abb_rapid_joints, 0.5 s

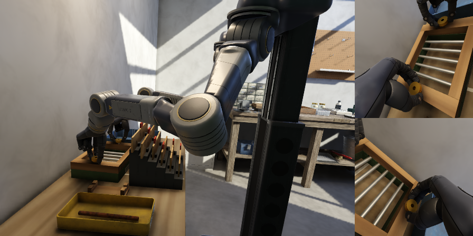R joints -69 37 69 84 -30 -60 -7, 535 -24 80, 0 0 -100, 99 10 0, 21, tips 15 29 124, 24 66 125, 6 65 125, -10 41 57, -22 41 51. L joints 56 51 -88 84 59 -52 -14, 533 176 78, 0 0 -100, -77 63 0, 21, tips 16 -29 124, 23 -65 125, 5 -65 125, -10 -42 57, -22 -41 52. Torso joints 655. Base. Camera 209 765 369, 9 -97 -21, -99 -10 7
T_ROB_R: MoveAbsJ [-68.9,37.3,68.9,83.7,-30.3,-60.5,-7.2], vmax, fine, tool0;
T_ROB_R: g_MoveTo 21.1;
T_ROB_R: Set_thumb [14.6,29.3,124.3];
T_ROB_R: Set_index [24.2,65.7,125.1];
T_ROB_R: Set_middle [6.1,65.2,125.5];
T_ROB_R: Set_ring [-9.7,41.2,56.7];
T_ROB_R: Set_little [-21.6,41.1,51.3];
T_ROB_L: MoveAbsJ [55.6,51.1,-87.8,83.8,59.2,-51.8,-14.1], vmax, fine, tool0;
T_ROB_L: g_MoveTo 21.3;
T_ROB_L: Set_thumb [16.4,-28.7,124.2];
T_ROB_L: Set_index [23.5,-64.7,125.2];
T_ROB_L: Set_middle [5.4,-65.3,125.3];
T_ROB_L: Set_ring [-10.2,-41.5,56.6];
T_ROB_L: Set_little [-21.7,-41.0,51.5];
Set_torso [654.7];
Set_base [0.0,0.0,0.0];

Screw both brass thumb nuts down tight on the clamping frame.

T_ROB_R: MoveAbsJ [-67.5,50.7,68.5,64.2,-78.5,-70.6,64.0], vmax, fine, tool0;
T_ROB_R: g_MoveTo 6.1;
T_ROB_R: Set_thumb [16.6,44.1,120.3];
T_ROB_R: Set_index [22.9,59.6,123.5];
T_ROB_R: Set_middle [6.0,59.3,123.2];
T_ROB_R: Set_ring [-10.6,43.6,55.3];
T_ROB_R: Set_little [-21.5,41.8,50.6];
T_ROB_L: MoveAbsJ [38.5,60.1,-78.7,54.5,96.4,-75.1,-84.9], vmax, fine, tool0;
T_ROB_L: g_MoveTo 6.4;
T_ROB_L: Set_thumb [15.0,-41.2,120.9];
T_ROB_L: Set_index [22.4,-57.8,123.3];
T_ROB_L: Set_middle [5.5,-58.3,122.8];
T_ROB_L: Set_ring [-10.2,-43.5,55.6];
T_ROB_L: Set_little [-21.7,-42.0,50.5];
